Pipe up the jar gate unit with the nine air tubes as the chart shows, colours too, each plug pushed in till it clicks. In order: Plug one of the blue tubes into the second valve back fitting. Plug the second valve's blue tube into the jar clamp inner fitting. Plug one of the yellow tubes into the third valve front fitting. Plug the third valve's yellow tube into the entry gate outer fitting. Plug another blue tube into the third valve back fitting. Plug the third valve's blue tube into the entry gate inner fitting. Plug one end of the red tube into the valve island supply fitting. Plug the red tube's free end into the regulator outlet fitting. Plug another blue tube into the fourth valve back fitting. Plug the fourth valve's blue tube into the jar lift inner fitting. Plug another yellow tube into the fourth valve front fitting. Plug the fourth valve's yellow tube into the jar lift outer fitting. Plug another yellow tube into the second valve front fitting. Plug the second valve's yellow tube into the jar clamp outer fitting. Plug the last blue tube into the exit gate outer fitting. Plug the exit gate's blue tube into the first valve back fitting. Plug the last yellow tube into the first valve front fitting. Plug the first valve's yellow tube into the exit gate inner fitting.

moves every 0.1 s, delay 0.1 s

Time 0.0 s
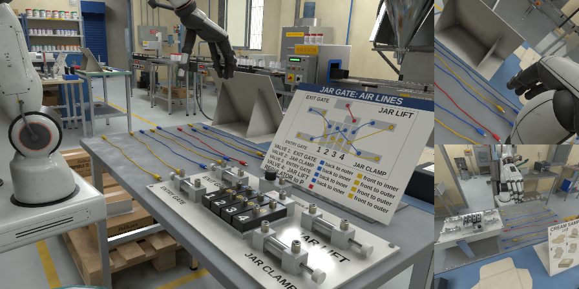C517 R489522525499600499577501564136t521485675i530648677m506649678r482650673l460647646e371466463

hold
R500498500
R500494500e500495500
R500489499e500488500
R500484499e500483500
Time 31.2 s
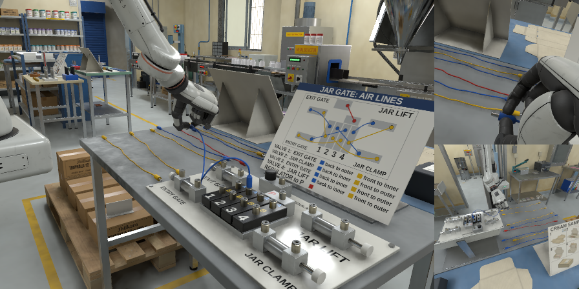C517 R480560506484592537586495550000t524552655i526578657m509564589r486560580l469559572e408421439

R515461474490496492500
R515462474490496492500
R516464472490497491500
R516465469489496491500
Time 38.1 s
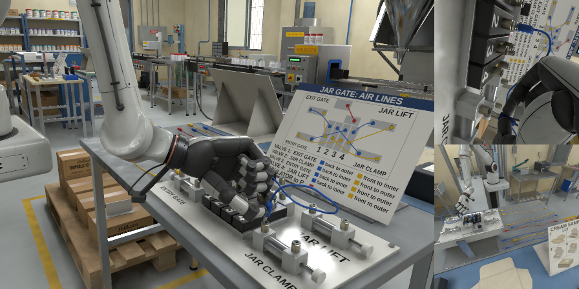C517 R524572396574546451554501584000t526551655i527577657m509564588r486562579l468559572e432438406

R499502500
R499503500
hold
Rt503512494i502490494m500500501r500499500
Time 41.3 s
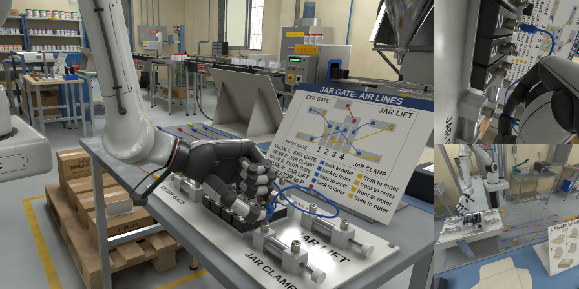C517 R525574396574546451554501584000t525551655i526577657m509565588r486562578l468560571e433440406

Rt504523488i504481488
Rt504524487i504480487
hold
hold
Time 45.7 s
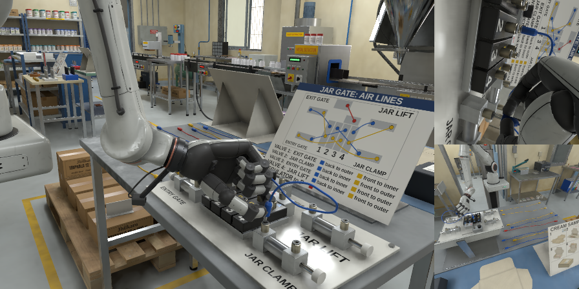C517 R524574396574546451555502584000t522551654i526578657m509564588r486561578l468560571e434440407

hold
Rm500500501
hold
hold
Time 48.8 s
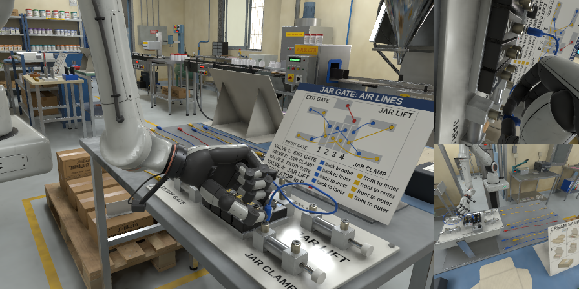C517 R524576396575545451554501584000t520552654i526578657m509564589r486561579l468559572e436442406

R498508499
hold
hold
hold
hold
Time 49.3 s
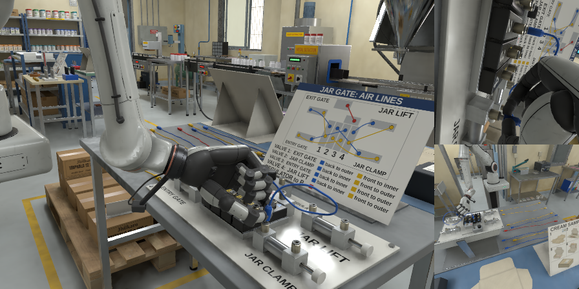C517 R524576396575545451554501584000t519552654i526578657m509564589r486561579l468559572e436442406

R498505500t504511495i502488493
R499502500500500500500t501500500i500499500
R499501500t500499500i500501500
R500499500t500498500i500502500
R502493499500500500500t500498500i500502500
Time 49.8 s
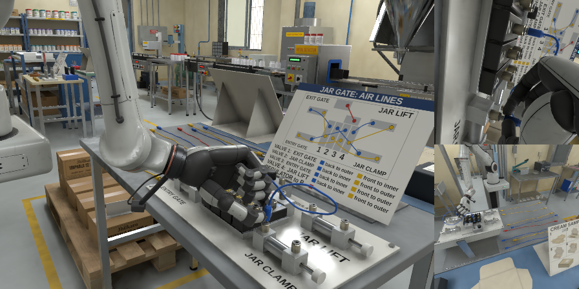C517 R524577396574545451554501584000t519551654i526579658m509564589r486561579l468559572e436442406

R502488499t500497500i500503500
R502485499t502492501i499510499m500498506r500497504l501498504
R502486499t504492501m500497510r500496505
Rt504496501i499505500m500497511r500497509l501497508
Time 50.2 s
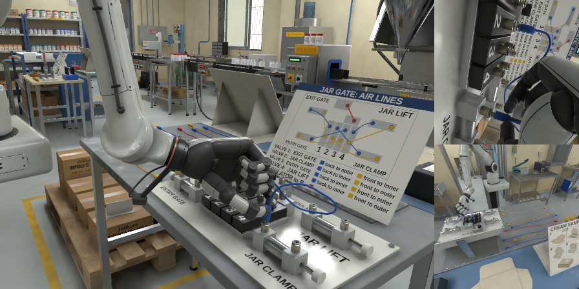C517 R525572396575545451554501584009t520545654i525587657m509563593r486559582l469558574e433439406

R499498500t503502500m500500509r500499507l501499505
R499499500i500499500m500501506r500499505
Rr500500503l501500502
Rt500503500i500497500m499500502r500500504l501499505
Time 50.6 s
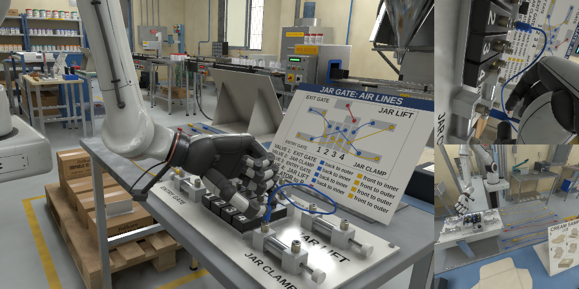C517 R525570395574546451554501584010t524545655i525589657m509562604r486557590l469556580e431438407

Rt500504500i500495500
Ri501495500
Rt500503500i501494499
Rt500503500i501494499
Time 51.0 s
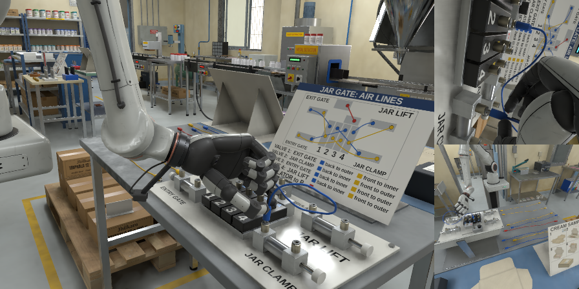C517 R525570395574546451554501584003t524548655i526585657m509561605r486557594l470555585e432438407

Rt500503500i500495500
Rt500503500i500495500
Rt500499500i500499500
Rt501506497i501493496m500501498r500500498l500500498
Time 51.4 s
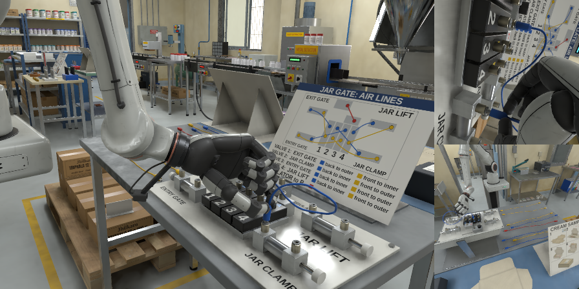C517 R525570395574546451554501584000t524551655i526580657m509561605r486557594l470555585e432438407

Rt502514493i503487492m500500496r500500496l501500496
Rt503520489i504481488m500500495r500500496
Rm500500495r500500496l501501496
Rt503521489i504481489m500500496r500500496l501501496
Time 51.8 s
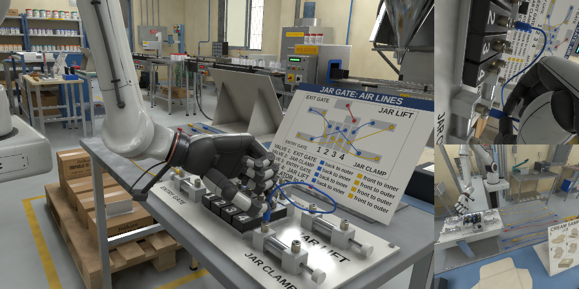C517 R525570395574546451554501584000t525552654i527577655m509561600r486557590l470555581e431438407

Ri504481489m500500496r500500496
Rt503522489m500500496r500501496l500501497
Rt503523488i504479488m500500496r500501496l500501497
R499502500m500500496r499501496l500501497
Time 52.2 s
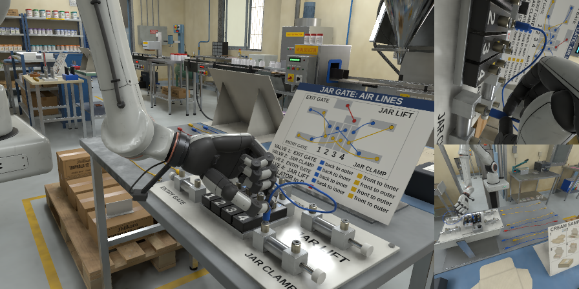C517 R525570395574546451554501584000t524553654i526577656m509562595r486557585l470557576e431438407

R499505500i504478487m500501496r499501497l500501497
R498508499t503523487r499502498
R498510499t504523487m500502498r500502498l500501498
R498513498
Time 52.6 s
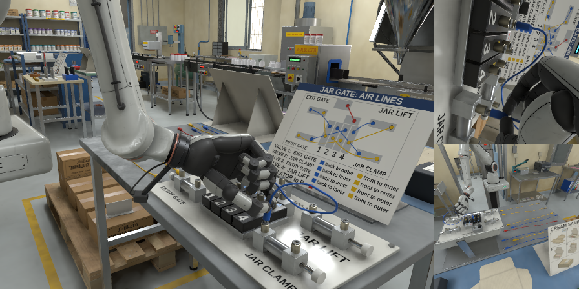C517 R525571396575545451554501584000t523553654i527577656m509563590r486559581l469558573e432438406

R497514498r500502498l500501499
R497514498500501502500
hold
hold
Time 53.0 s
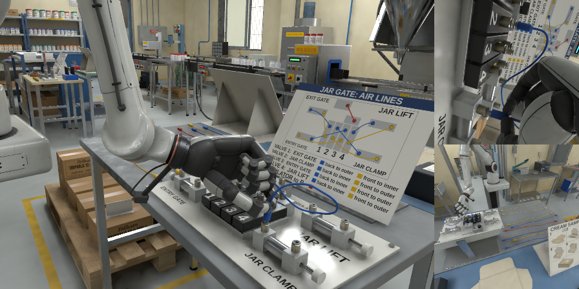C517 R526571396575545451554501584000t521553654i527577656m509564589r486561579l469560572e433439406

R496509498
R496505498
R495504497
R494504497
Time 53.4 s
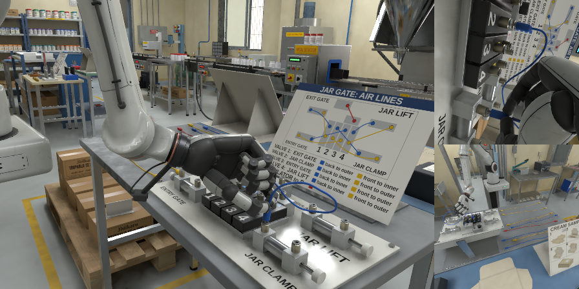C517 R525571396574546451555501584000t523553655i527577656m509564589r486561579l469560572e432438407

R494505498
R495506499
R495508499
R496509499
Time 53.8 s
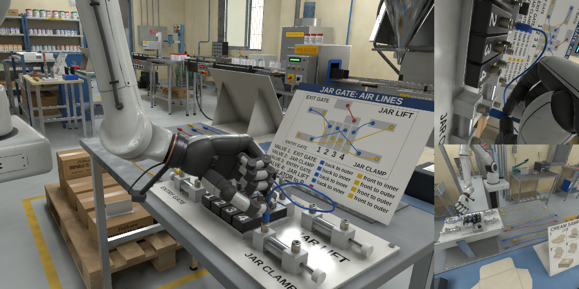C517 R524571395574545451555501584000t523553655i527578656m509564589r486561579l469560572e432438406

R496510498
R496508499
R496508499
hold
hold
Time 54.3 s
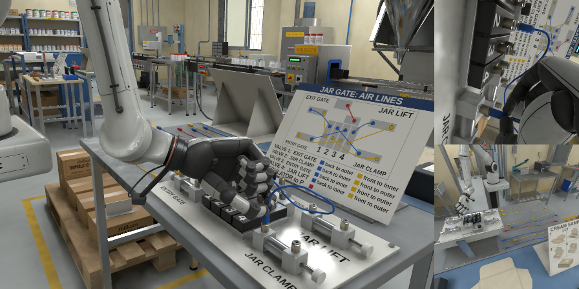C517 R524572395575545451555501584000t523553655i527578657m509564589r486561579l469560572e433439406

R497505499500500501500t504521489i504480488m500500501r500500501l501499501
R498503500500500500500t502509495i501492494m500498507r500498506l501498505
R499501500t501495500i499507499m500499508r500497512l501497509
R499500501t501490501i498512500m500499508r500499508l501498507
R496498503t501489502i498512501r500499503l500499503
R493495505t501493500i499507501m500500503r500500503l500500502
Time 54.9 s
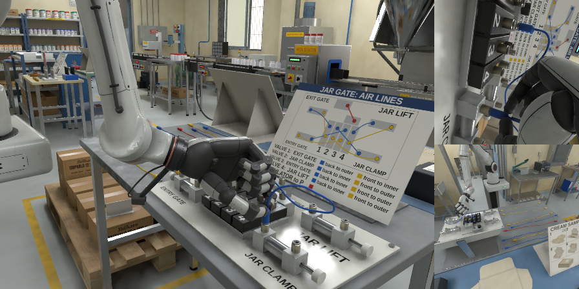C517 R524572395574546451555501584003t524549655i525584655m509562597r486558589l470556580e433439406

R488487509t500498499i500501500m500500503r500499504l500500502
R486477513t500501499m500500503l501500502
R491464513500501500500m500500503l501500502
R499454513501502501500m500500503
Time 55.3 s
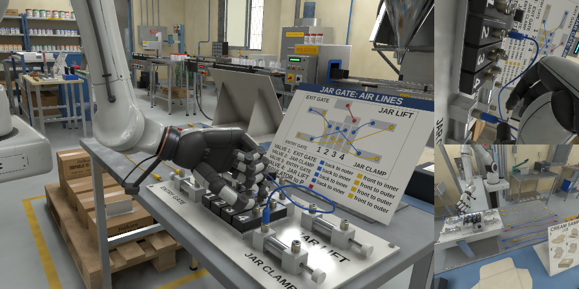C517 R520567399575545451554501584012t524543655i525590656m509562602r486557593l469556582e428434409

R504453520501503501500m500500503l500499502
R504459530501503501500
R499473541501503501500
R495483550501503501500
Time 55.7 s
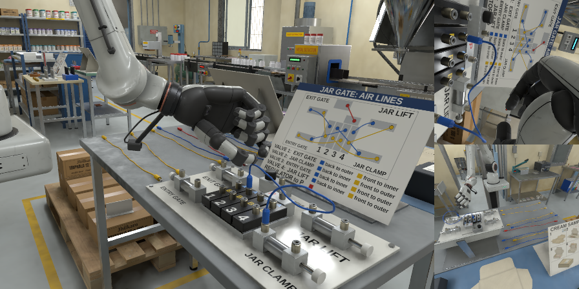C517 R521548408572547449558501582011t524544655i525590656m509562605r486557593l470555585e411421419

R491493553501503501500
R489498553501503500500
R489501553501503500500
R489501552501504501500
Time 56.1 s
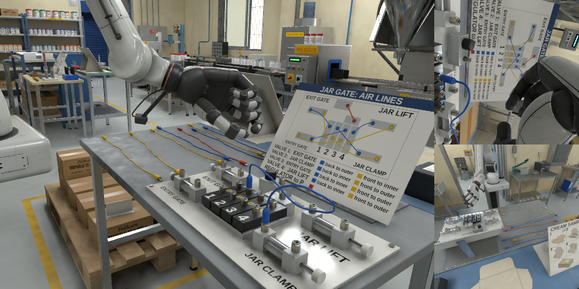C517 R518544430568549446562500579011t524544655i525590656m509562605r486557593l469555585e404419430

R489501553501504501500
R488501553502504501500
R488501553502504501500
R489501552502503502500
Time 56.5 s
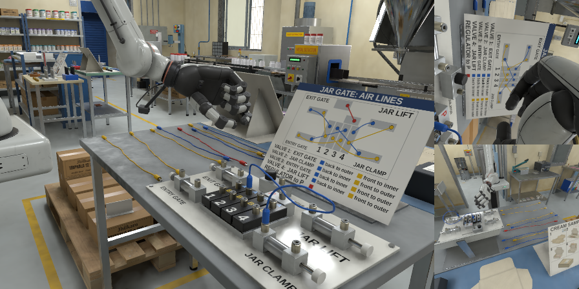C517 R514545453564550442567500574011t524544655i525590656m509562605r486557593l470555585e404420440

R489501552502503502500
R489500552502504501500
R488501552501504501500
R489503551501504502500
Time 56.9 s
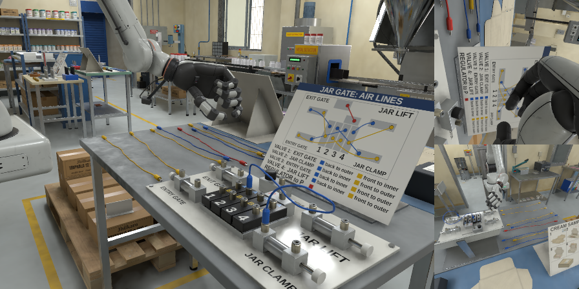C517 R509545476560553439572500570011t524544655i525590656m509562605r486557593l470555585e404423451

R489508550502503501500
R490515548502503501500
R490523545501503501500
R491529540501503501500
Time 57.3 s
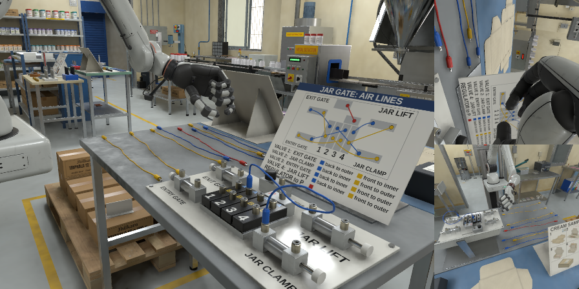C517 R505549499555555437576500565011t524544655i525590656m509562605r486557593l470555585e405430465

R492537533502503501500
R494541528502502501500
R495545524502501501500
R496544521501501500500
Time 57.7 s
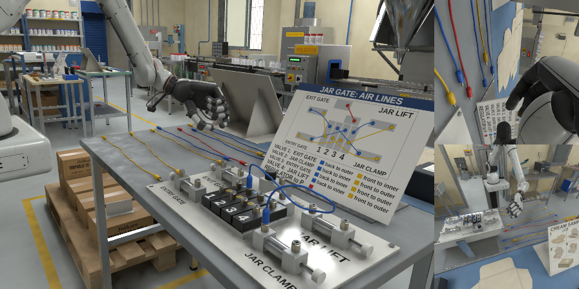C517 R502565515550556434579501561011t524544655i525590656m509562605r486557593l470555585e410443481

R496539517501501500500
R497528512
R499514505
hold
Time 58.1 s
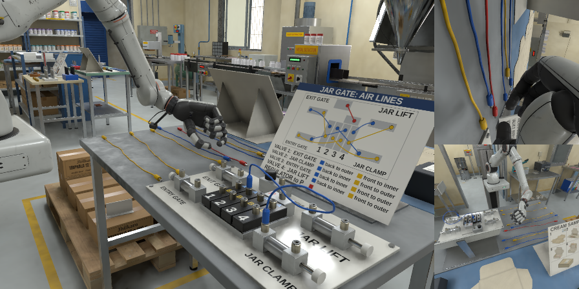C517 R500582523548556433581501559011t524544655i525590656m509562605r486557593l470555585e412458491

R500499499
hold
hold
hold
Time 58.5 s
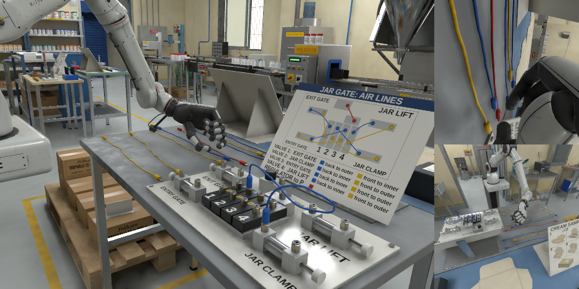C517 R500584523549557434580500560011t524544655i525590656m509562605r486557593l470555585e412459491

R501498497
hold
hold
hold
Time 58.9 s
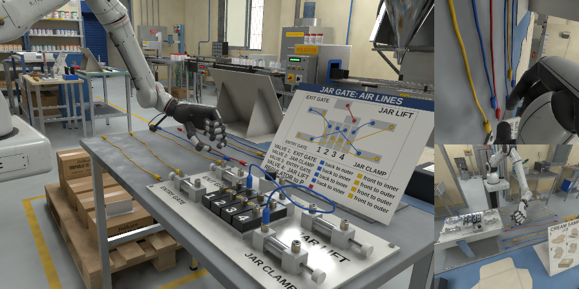C517 R500583523549557434580500560011t524544655i525590656m509562605r486557593l470555585e413458491

R498507497500499500500
R497516496500498500500
R497518497
R498514498
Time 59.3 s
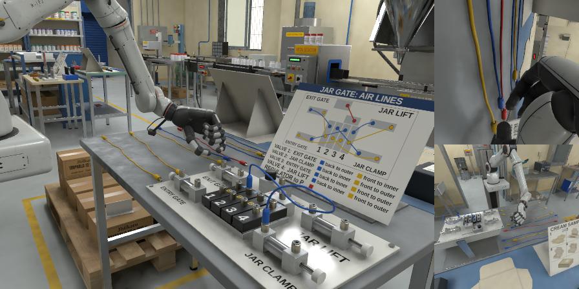C517 R500588522550557435579501561011t524544655i525590656m509562605r486557593l470555585e413460492

R499510499
R501506498
R504503495
R506502490
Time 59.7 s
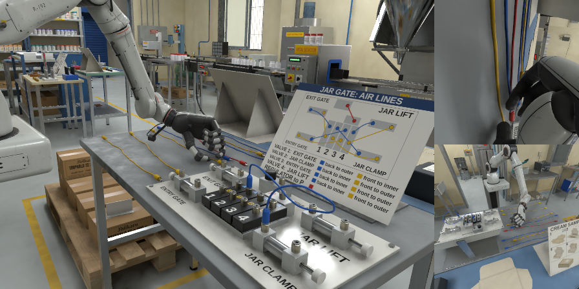C517 R500592522550557435579500561011t524544655i525590656m509562605r486557593l470555585e414463493

R508500488
R509500488
R509500488
R508500487
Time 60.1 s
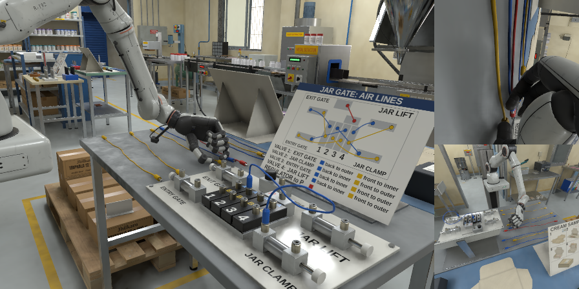C517 R503592517550557435579501561010t524544654i525590656m509562605r486557593l470555585e416463492

R508500487
R508500488t501499501
R505501493
R502502497i500499500
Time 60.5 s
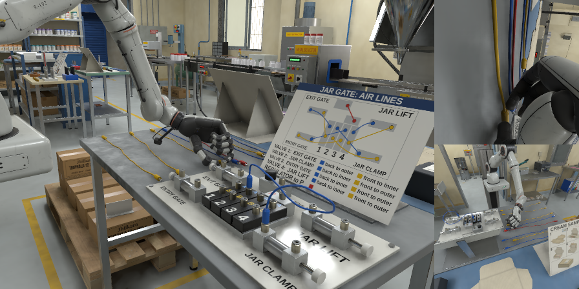C517 R506592513550557435579501561010t524544654i525590656m509562605r486557593l470555585e419462489

hold
Rt502499501
hold
hold
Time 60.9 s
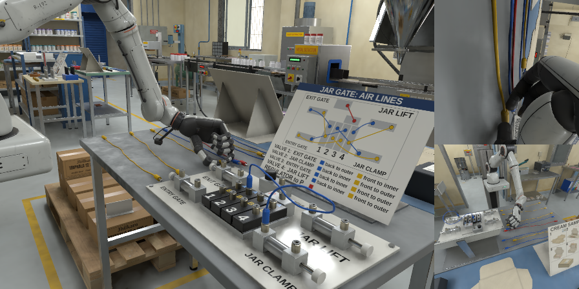C517 R507592513550557435579500561011t523544654i525589656m509562605r486557593l470555585e419462489

Rt501504501i500495501
hold
R499501498t501504500i501495500
Rt501504500i501494500
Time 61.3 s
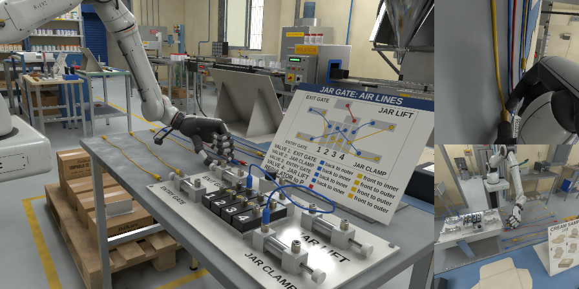C517 R507592513550557435579500561006t523546655i525587657m509562605r486557593l470555585e419462489

hold
R499502498t501503500i501494500
Rt501503499i501494499
Rt501504499i501494499
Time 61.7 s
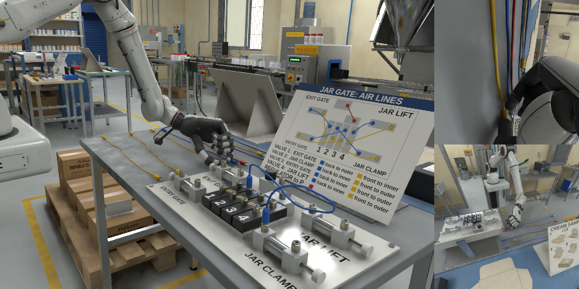C517 R507592513550557435579500561001t524550655i526582658m509562605r486557593l470555585e419462489

Rt500499500i500498499
Rt501508496i502491495m500500498r500500498l501501498
Rt502516492i503482490m500500495r500500496l501501496
Rt503523488i505477486r500500496
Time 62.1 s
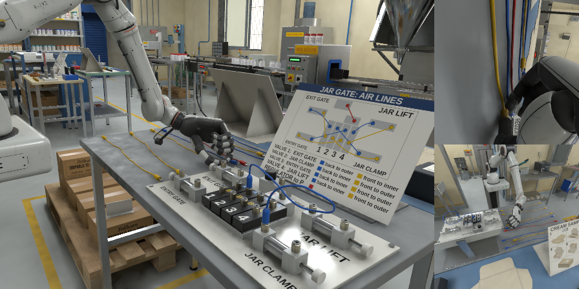C517 R507592513550557435579500561000t524552654i526580656m509562604r486557592l470556584e419462489

R499499498m500500495r500500496l501501496
R499495497m500500496r500500496l501501496
R499485497501500500500i505477486m500500496r500500496
R500471497503500501500t503519490i504480488m500500496r499501496l500501497
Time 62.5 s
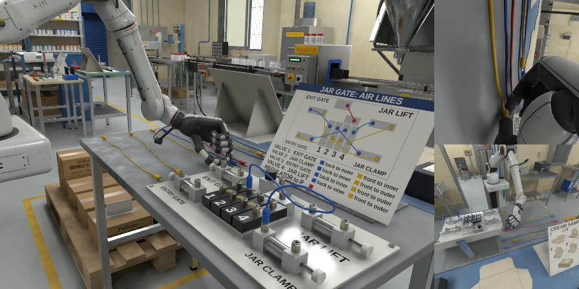C517 R507591512550557435579500561000t524552654i526580657m509562597r486557587l470557578e419461489

R501458495507499503500t502515493i503484492m500500496r499501496l500501497
R501448493511499506500t502513494i502486493m500500496r500501496l500501497
R502445490514499507500t503515493i503484491m500500496r500501496l500501497
R503445485516499508500t503518491i504482489m500501496l500501497
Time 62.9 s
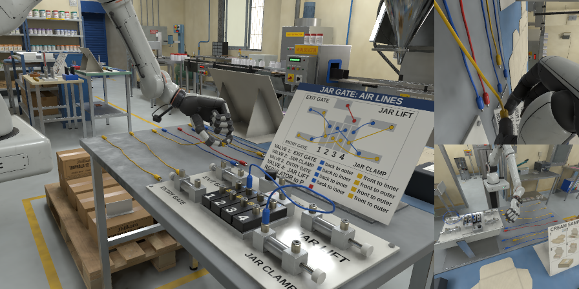C517 R507573511548568444578497562000t524551655i526579657m509562592r486558582l470558574e415445479

R504451475516499509500t503520490i504480488r499502498
R506457465516500510500t503522488i504478486m500502499
R507468457515501511500t504523487i505477485r499502499
R508478451514502512500r500502500
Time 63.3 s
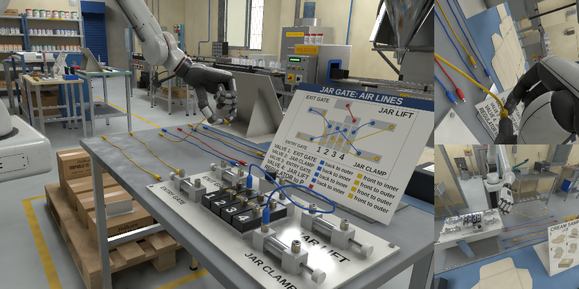C517 R508554500539584463578492562000t524552655i527579657m509564589r486560579l469559572e407426457

R509488448514503513500
R509494447514504513500
R508497448514504512500
R508498448514504511500
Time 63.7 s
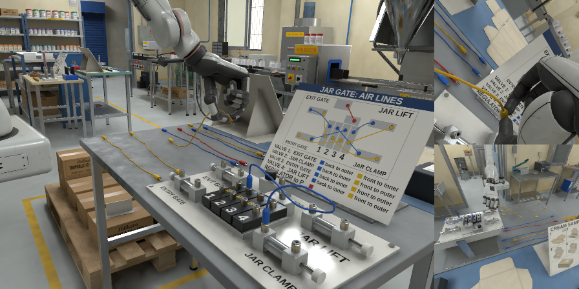C517 R510550479521596481582494557000t524552655i526579657m509564589r486561579l469559572e403419440

R507499448514504511500
R507500449514503511500
R507500448514503511500
R507500447514504511500
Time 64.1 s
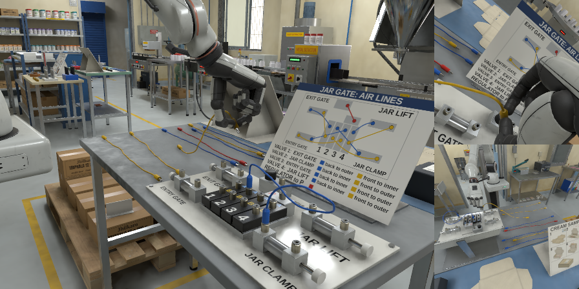C517 R512550459505600502585495552000t524552655i526579657m509564589r486561579l469559572e405419429

R507499446515504510500
R507499445515504509500
R507501444515504509500
R508506444515504509500
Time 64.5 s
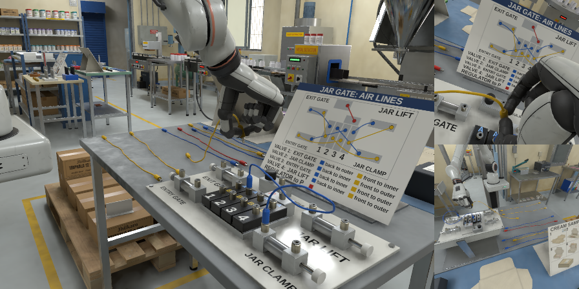C517 R514549436492596526589495546000t524552655i526579657m509564589r486561579l469559572e413423418

R507517453514502509500
R504533467514500510500
R502540485512499509500
R500536500508498507500
